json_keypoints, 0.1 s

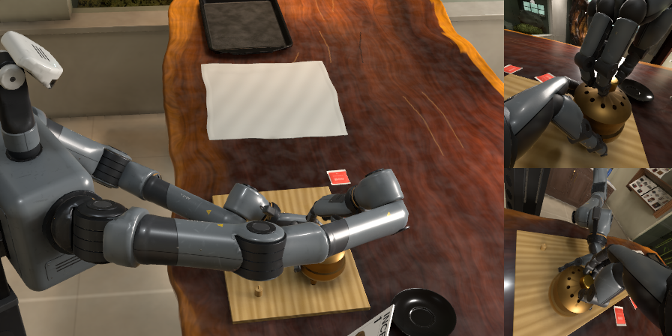R 586 -308 917, 0 0 -100, -30 95 0, 30, tips 15 23 124, 26 70 125, 6 69 124, -14 43 57. L 587 -287 836, 0 -73 -68, -100 1 -1, 96, tips 17 13 122, 29 -109 122, 6 -104 126, -17 -100 121. Base. Camera -288 -1119 2100, 48 60 -64, 79 -61 3
{"right": {"points": [585.6, -307.8, 1036.9, 593.1, -331.4, 916.9, 578.2, -284.2, 916.9], "thumb": [15.1, 23.4, 123.7], "index": [25.6, 69.8, 124.9], "middle": [5.6, 68.9, 124.4], "ring": [-13.5, 42.6, 57.1]}, "left": {"points": [587.2, -198.8, 917.4, 529.2, -286.1, 835.1, 645.1, -287.3, 836.3], "thumb": [16.9, 13.0, 121.7], "index": [29.4, -109.1, 122.1], "middle": [5.6, -104.0, 125.9], "ring": [-17.4, -100.2, 121.2]}, "base": [0.0, 0.0, 0.000]}

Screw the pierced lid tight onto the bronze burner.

{"right": {"points": [586.7, -308.1, 1035.6, 603.6, -332.0, 915.6, 570.0, -284.0, 915.6], "thumb": [16.1, 19.2, 123.7], "index": [26.4, 73.9, 124.8], "middle": [5.6, 73.9, 124.4], "ring": [-13.5, 40.6, 64.1]}, "left": {"points": [587.2, -201.2, 916.1, 532.8, -288.5, 833.9, 641.3, -289.4, 834.6], "thumb": [20.4, -13.3, 126.4], "index": [30.4, -95.3, 126.1], "middle": [2.6, -92.0, 126.9], "ring": [-17.8, -100.4, 121.3]}}
